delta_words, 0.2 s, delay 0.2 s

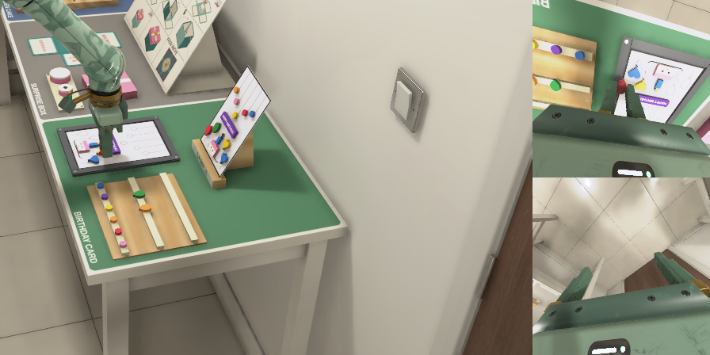R -68 895 517, 0 100 0, 14 0 99, 110. L -238 1067 1490, 1 100 -1, -38 1 93, 17. Base. Camera 1941, 6 60 80, 99 -10 0

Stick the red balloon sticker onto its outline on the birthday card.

R right 0 tipaway 0 L left 49 down 6 away 83 tipaway 0 close 5 B500500500
